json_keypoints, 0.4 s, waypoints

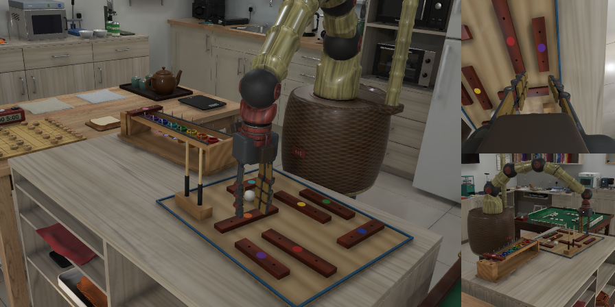R 718 302 109, -1 -2 -100, 99 -13 -1, 48. Base. Camera 1350 944 607, -61 -70 -38, -76 64 5
{"arm": {"points": [719.2, 304.5, 229.5, 684.4, 306.9, 109.7, 751.8, 298.1, 109.2]}, "base": [0.0, 0.0, 0.000]}

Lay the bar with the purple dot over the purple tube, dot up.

{"arm": {"points": [739.2, 370.3, 198.9, 704.3, 369.4, 79.2, 772.2, 368.4, 78.6]}}
